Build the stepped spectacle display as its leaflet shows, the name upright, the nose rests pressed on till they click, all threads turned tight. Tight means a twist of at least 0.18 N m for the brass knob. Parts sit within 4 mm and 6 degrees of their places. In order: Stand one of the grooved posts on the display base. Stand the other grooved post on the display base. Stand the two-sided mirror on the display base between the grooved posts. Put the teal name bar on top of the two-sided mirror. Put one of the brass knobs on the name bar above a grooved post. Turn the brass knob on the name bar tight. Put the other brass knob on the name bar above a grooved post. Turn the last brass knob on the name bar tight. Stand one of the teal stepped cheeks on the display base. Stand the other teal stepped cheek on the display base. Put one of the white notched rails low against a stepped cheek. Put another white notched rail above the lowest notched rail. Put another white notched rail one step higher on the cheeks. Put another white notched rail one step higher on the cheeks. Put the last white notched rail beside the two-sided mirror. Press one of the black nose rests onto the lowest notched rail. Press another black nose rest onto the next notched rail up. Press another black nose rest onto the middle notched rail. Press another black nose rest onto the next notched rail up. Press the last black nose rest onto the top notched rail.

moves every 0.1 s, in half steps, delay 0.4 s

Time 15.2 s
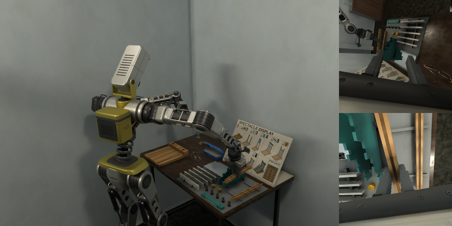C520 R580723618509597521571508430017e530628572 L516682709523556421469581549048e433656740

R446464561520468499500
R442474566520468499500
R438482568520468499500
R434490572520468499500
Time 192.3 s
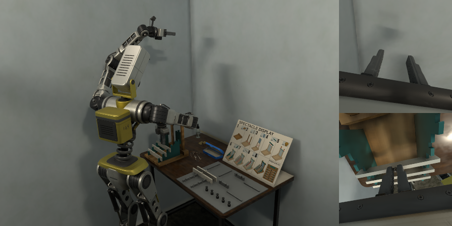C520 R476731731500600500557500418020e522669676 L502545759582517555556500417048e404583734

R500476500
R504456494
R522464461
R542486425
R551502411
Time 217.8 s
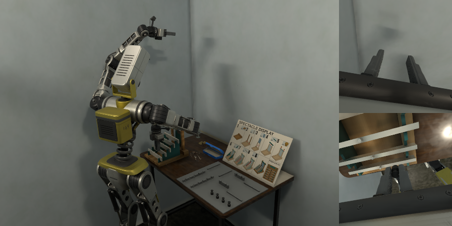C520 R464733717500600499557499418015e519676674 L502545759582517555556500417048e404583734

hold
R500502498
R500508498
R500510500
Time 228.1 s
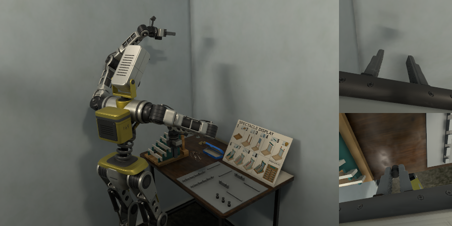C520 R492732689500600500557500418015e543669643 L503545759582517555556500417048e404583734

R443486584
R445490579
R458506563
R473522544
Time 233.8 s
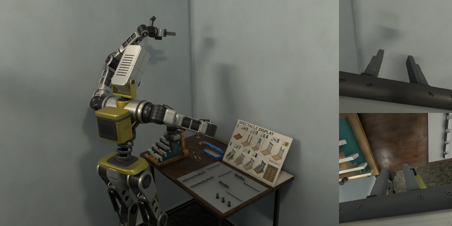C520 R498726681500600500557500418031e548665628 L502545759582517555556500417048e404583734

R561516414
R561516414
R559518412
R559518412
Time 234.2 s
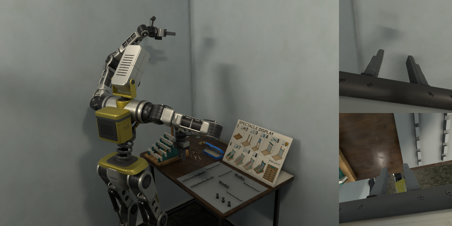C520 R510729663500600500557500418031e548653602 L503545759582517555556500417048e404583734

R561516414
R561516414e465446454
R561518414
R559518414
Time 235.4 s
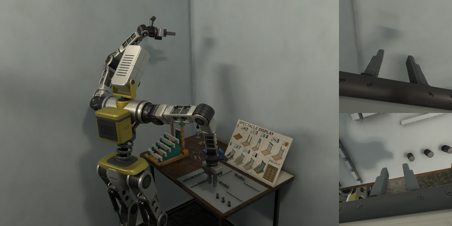C520 R550742604500600500556500417031e533623577 L502545759582517555556500417048e404583734

hold
R500504500
R498520502
R498536502
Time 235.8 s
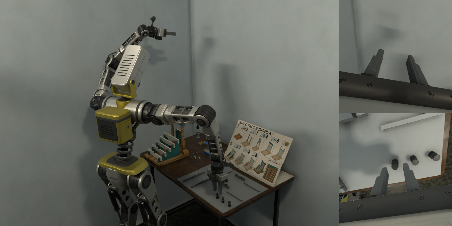C520 R552745601500600500556500417031e535625577 L502545759582517555556500417048e404583734

R500536500
R500526500
R500514500
R500508500
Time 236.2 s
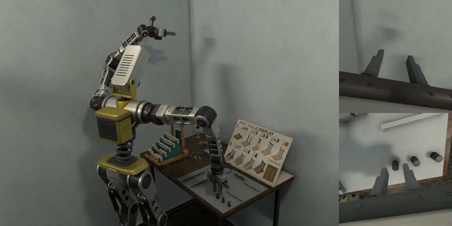C520 R552751602500600500556500417031e536628579 L502545759582517555556500417048e404583734

hold
hold
R500500500500500500469
hold
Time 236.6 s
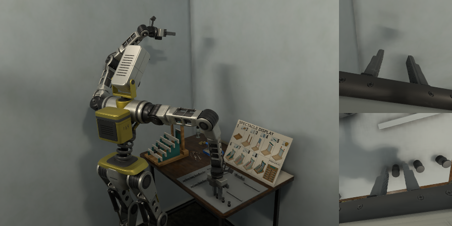C520 R552754602500600500556500417031e538631580 L502545759582517555556500417048e404583734

hold
hold
hold
hold
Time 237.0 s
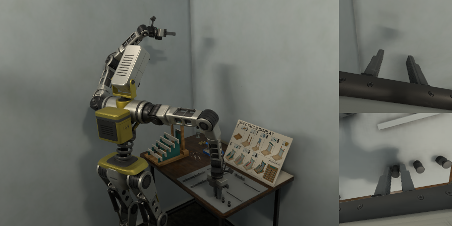C520 R552754602500600500556500417015e538631581 L502545759582517555556500417048e404583734

R500480500
R496458504
R484450527
R467452556e483482483
R456464577
R449478583
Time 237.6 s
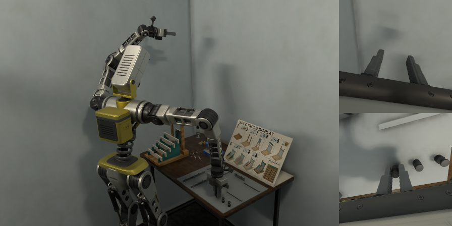C520 R552749602500600500556500417015e536628579 L503545759582517555556500417048e404583734

R447486587
R447486587
R447484587
R447484587
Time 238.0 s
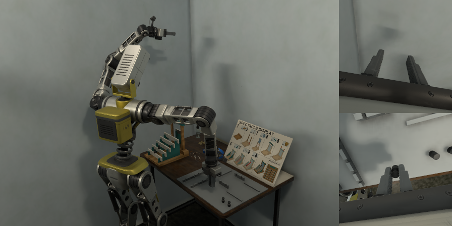C520 R541741620500600500556500417015e535627577 L502545759582517555556500417048e404583734

R447486587
R447486587
R447484587
R447484587
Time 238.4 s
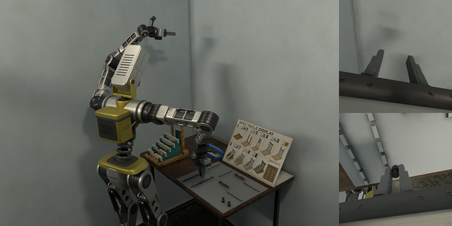C520 R531738637500600500556500417015e540635583 L502545759582517555556500417048e404583734

R447484587
R447484587e518554593
R447486587
R449486587
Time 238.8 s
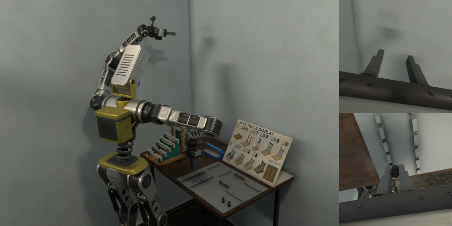C520 R519734656500600500556500417015e546649597 L502545759582517555556500417048e404583734

R449484587
R447484587
R447484587
R447484587
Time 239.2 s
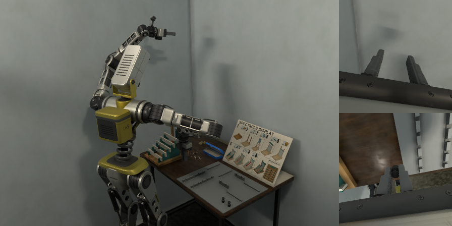C520 R508731676500600500557500418015e549661619 L503545759582517555556500417048e404583734

R447486587e466514598
R449484587e462506594
R449484585e455504589
R447484587e449502585
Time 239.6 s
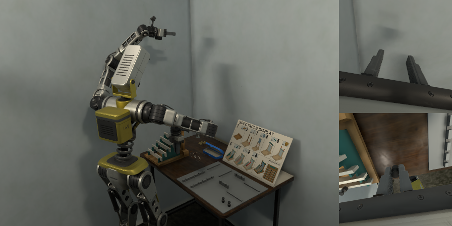C520 R496727696500600499557499418015e544668642 L502545759582517555556500417048e404583734

R447484587e445498581
R449488583e444494573
R460506566
R475522544
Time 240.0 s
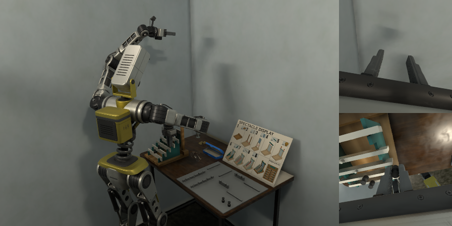C520 R483723718500600499557499418015e534669663 L502545759582517555556500417048e404583734

R489518521
R498508506
R500502500
hold
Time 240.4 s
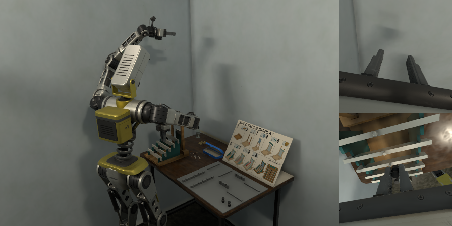C520 R476725730500600499557499418015e523669675 L502545759582517555556500417048e404583734

hold
R500504500
R498508500498500502500
R498510500
R500510500500500500500
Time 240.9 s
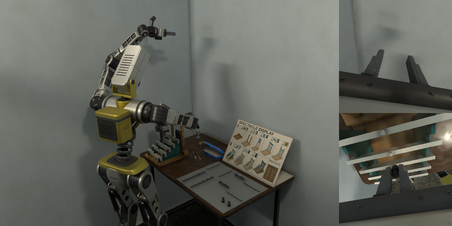C520 R476726731500600500557500418015e522669676 L502545759582517555556500417048e404583734

R500510500
R500512500
R500510500
R500510500
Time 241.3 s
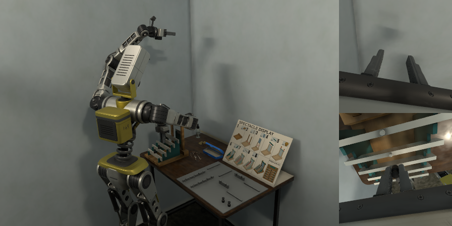C520 R476727731499600499557500418015e522670676 L502545759582517555556500417048e404583734

R500512500
R500516498
R502520498
R502524498
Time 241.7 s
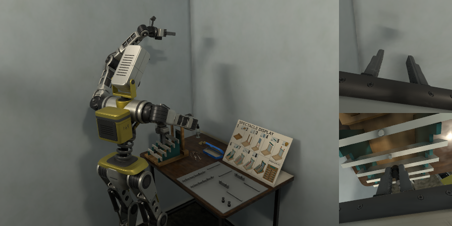C520 R475729731500600500557500418015e522671675 L502545759582517555556500417048e404583734

R500500500500500500500
R502500498
hold
hold
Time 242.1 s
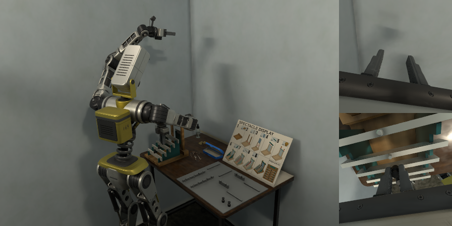C520 R475730731500600500557500418015e521671676 L502545758582517555556500417048e404583734

hold
hold
R502498498498500500500
R502496498
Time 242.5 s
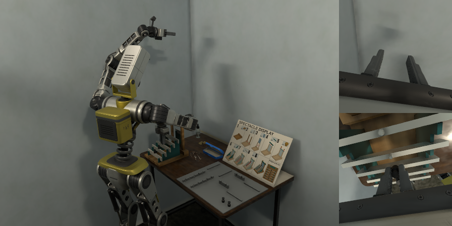C520 R475729731500600500557500418015e522671675 L502545759582517555556500417048e404583734

R500496500
hold
hold
hold
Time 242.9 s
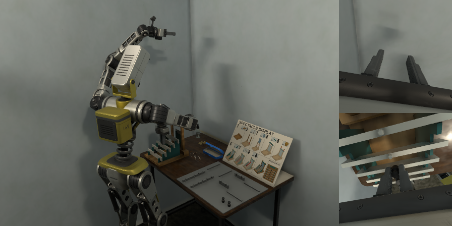C520 R476729731500600499557500418015e522671675 L502545759582517555556500417048e404583734

R500502500
R500504500500500500513
hold
hold
hold
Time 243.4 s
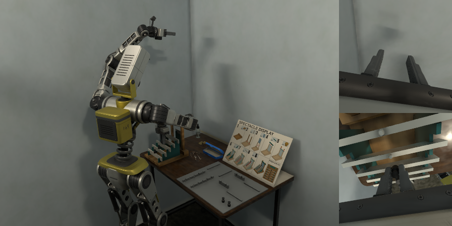C520 R475729731500600499557500418015e522671675 L502545759582517555556500417048e404583734

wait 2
R500482500
R502458498
R505434490
R515426477
R533450448
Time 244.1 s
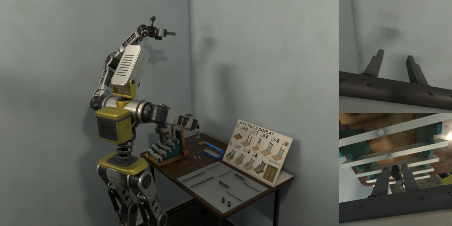C520 R475729731500600499557500418028e522671675 L502545759582517555556500417048e404583734

R547484421e562494436
R555508409e563500420
R555516409e559502410
R555520409
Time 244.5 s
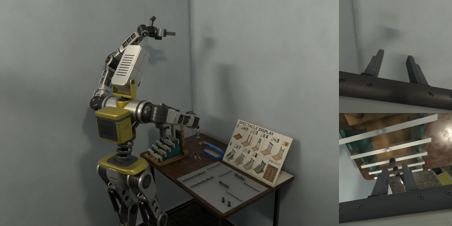C520 R478715727500600500557500418028e528666672 L502545759582517555556500417048e404583734

R555522409500500500503
R555522409
R555522409
R555520409
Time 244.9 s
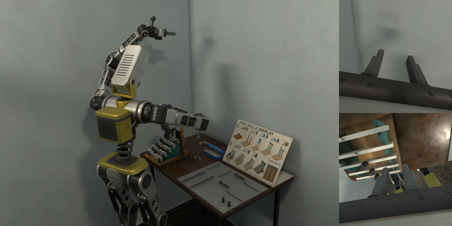C520 R490716707500600500557500418028e541666652 L502545759582517555556500417048e404583734

R555520411
R553520411
R553520411
R555520411
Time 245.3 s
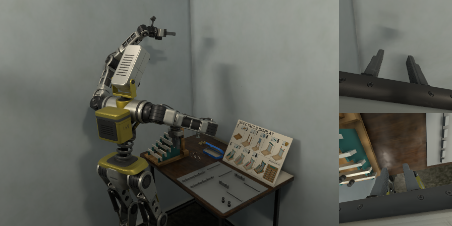C520 R502721686499600500557501418031e548663627 L503545759582517555556500417048e404583734

R555520411
R555520411
R555520409
R555520411500502498500
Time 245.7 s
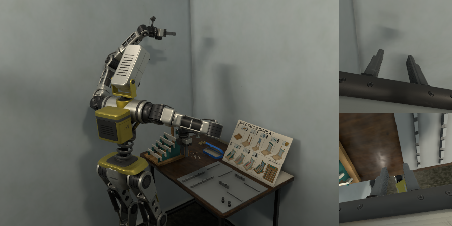C520 R513725666499600500557501418031e548652602 L502545759582517555556500417048e404583734

R555520411
R555518411e465442456
R555518409e466452464
R555520411e472460474
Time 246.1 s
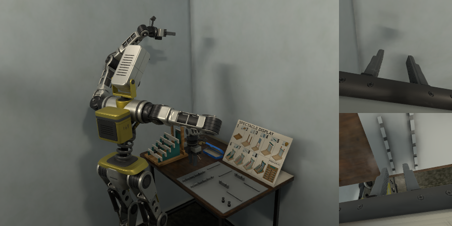C520 R525730646499600500557501418031e541636585 L502545759582517555556500417048e404583734

R555520411e479466483
R555520411e483476489
R555520409
R555518409
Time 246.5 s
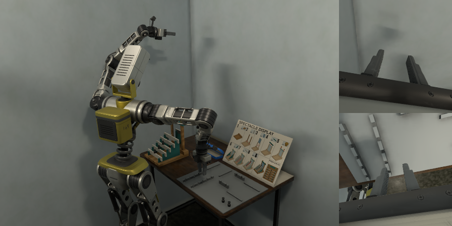C520 R537734626500600500556500417031e534625577 L502545759582517555556500417048e404583734

R553520413
R544532431
R529540452
R515526477
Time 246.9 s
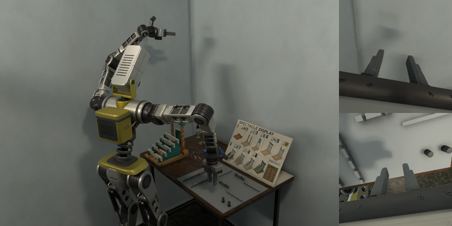C520 R549739606500600500556500417031e531620575 L502545759582517555556500417048e404583734

hold
R500500500
hold
R500504500
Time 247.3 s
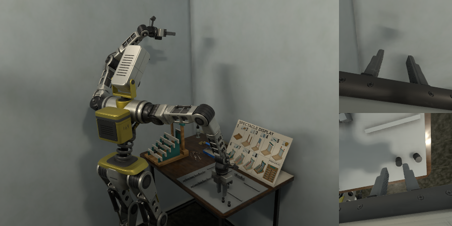C520 R558746592500600500556500417031e534624576 L503545759582517555556500417048e404583734

R500520500
R502534502
R502534502
R500526500
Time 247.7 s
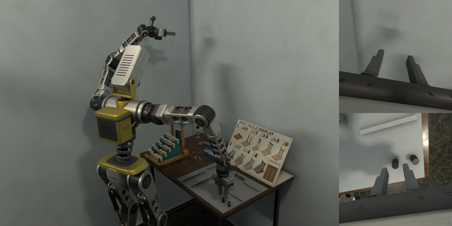C520 R558746592500600500556500417031e534625577 L502545759582517555556500417048e404583734

R500516500
R500508500
hold
hold
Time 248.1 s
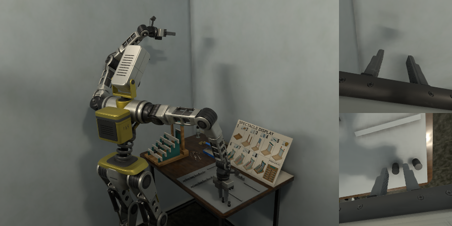C520 R558752592500600500556500417031e537630579 L503545759582517555556500417048e404583734

hold
R500500500500500500469
hold
hold
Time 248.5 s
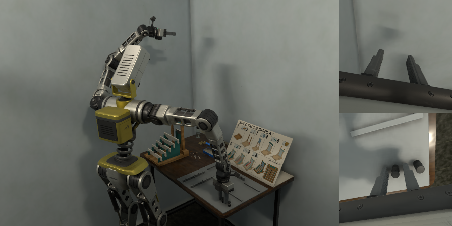C520 R558754592500600500556500417031e537631580 L502545759582517555556500417048e404583734

hold
hold
hold
R500480500
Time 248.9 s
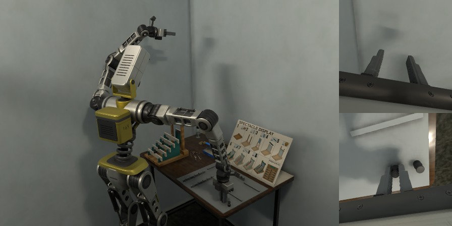C520 R558754592500600500556500417015e537631580 L502545759582517555556500417048e404583734

R498458504
R484448529
R467450558
R458464577
R453476587e498504496
R451482591
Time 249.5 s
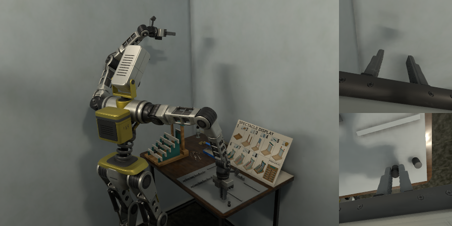C520 R557746595500600500556500417015e535625577 L502545759582517555556500417048e404583734

R453482591
R453484591
R451484591
R451482589
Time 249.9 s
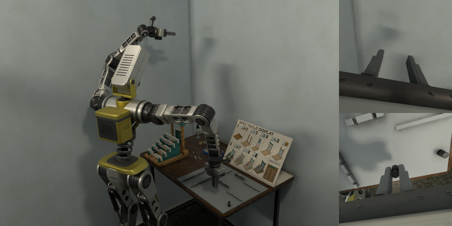C520 R547740613500600500556500417015e534624577 L502545759582517555556500417048e404583734

R451482589
R451482589
R451482589
R451482591
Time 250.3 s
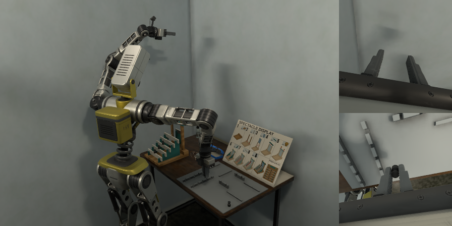C520 R536736634500600500556500417015e538631581 L502545759582517555556500417048e404583734

R451484591
R453484589
R453482589e517554591
R451482589
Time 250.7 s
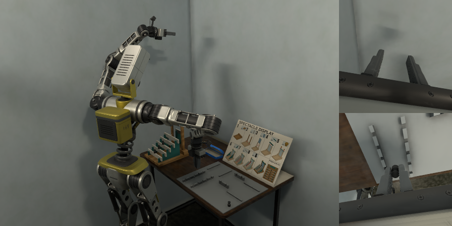C520 R526732654500600500556500417015e545644592 L502545759582517555556500417048e404583734

R451482591
R451482591
R451482589
R451482589502500500500
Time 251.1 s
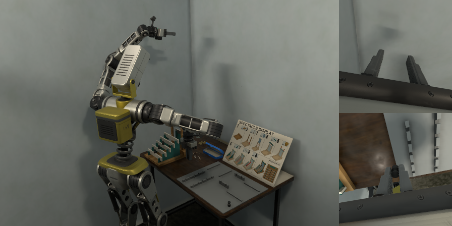C520 R515728674500600500556500417015e549657612 L502545759582517555556500417048e404583734

R451482589e476516602
R453482589e470508600
R453482589e464506594
R451482589e455502593
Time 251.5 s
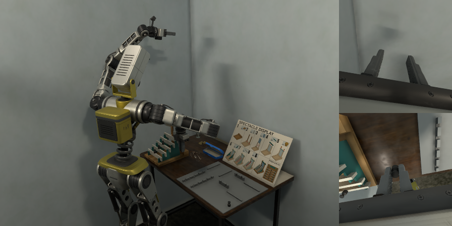C520 R505724694500600500556500417015e547666635 L502545759582517555556500417048e404583734

R451482591
R451482589
R453486585
R464502568
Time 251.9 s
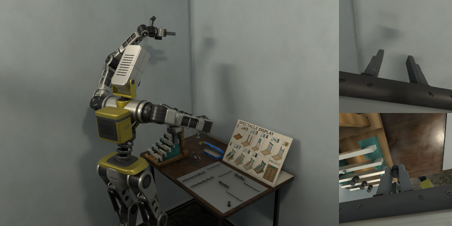C520 R494720714500600500556500417015e539667657 L503545759582517555556500417048e404583734

R477520547
R489518525
hold
hold
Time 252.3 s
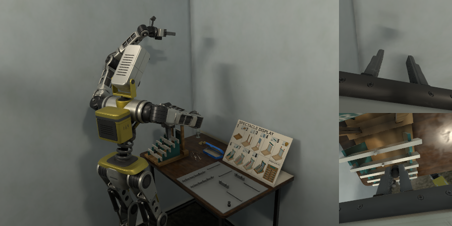C520 R484718732500600500556500417015e527666674 L502545759582517555556500417048e404583734

hold
hold
R500504500
R500506500498500500500
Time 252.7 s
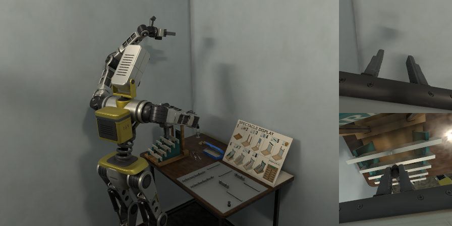C520 R483720735500600501556500417015e524667676 L502545759582517555556500417048e404583734

R500506500
R500506500
R500508500
R500510500
R500510500
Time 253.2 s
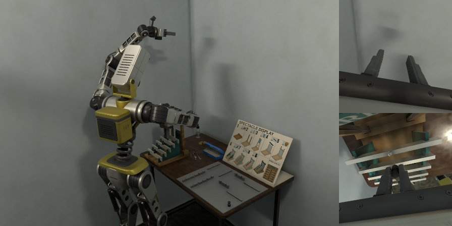C520 R483721735500600500556500417015e524667676 L502545759582517555556500417048e404583734

R500512500
R500510500
R500510500
R500512500
